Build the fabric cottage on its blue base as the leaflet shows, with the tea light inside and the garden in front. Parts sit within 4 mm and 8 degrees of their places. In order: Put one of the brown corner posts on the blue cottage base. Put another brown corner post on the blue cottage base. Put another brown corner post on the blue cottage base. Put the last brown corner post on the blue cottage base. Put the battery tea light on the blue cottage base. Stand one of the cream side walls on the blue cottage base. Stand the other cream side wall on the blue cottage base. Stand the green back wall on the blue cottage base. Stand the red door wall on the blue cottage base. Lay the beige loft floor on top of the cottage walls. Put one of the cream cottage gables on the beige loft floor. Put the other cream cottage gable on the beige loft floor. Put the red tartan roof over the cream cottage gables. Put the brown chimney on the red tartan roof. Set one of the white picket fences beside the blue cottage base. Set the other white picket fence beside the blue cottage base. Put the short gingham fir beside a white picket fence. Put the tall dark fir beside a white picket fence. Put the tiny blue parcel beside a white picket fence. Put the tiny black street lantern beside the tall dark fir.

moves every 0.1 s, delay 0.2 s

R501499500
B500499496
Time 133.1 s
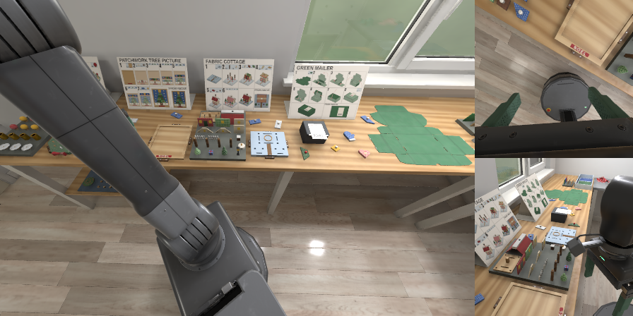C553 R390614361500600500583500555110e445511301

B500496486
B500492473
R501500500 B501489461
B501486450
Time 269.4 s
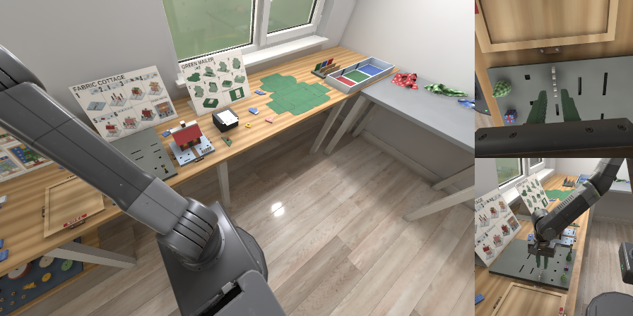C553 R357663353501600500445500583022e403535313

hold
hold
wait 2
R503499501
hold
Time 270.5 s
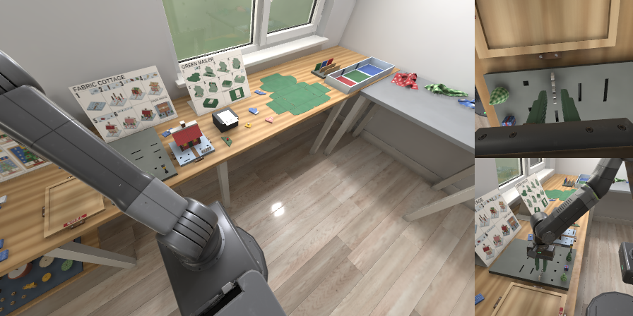C553 R356663353500600500445500583022e403535313

R501513499
R501506499
hold
R501499500
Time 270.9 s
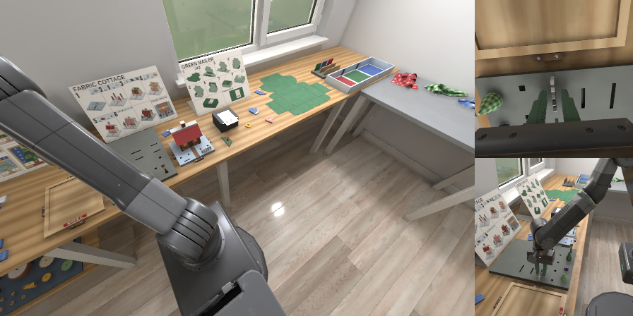C553 R356670353500600500445500583022e400539315

R501499500500500500478
hold
hold
hold
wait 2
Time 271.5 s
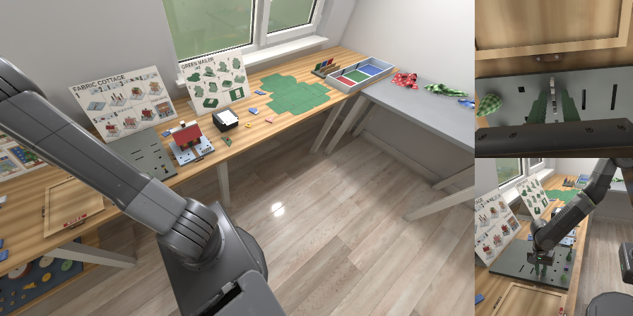C553 R356671353500600500445500583022e400539315

hold
hold
R501495500
R501488500
R510483502
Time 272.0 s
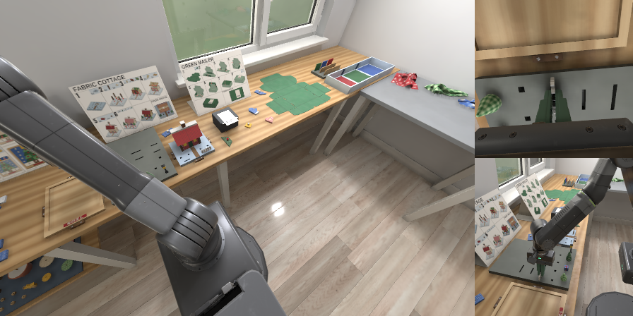C553 R356670353500600500445500583005e400539315

R527482507
R541485512
R548490515
R550494515
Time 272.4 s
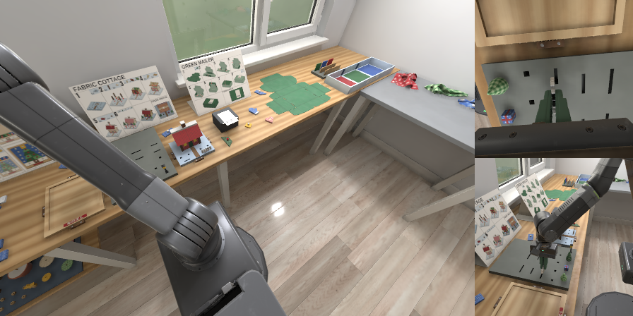C553 R364664355500600500445500583005e405534315

R551496515
R551497516
R552498516
R551499515
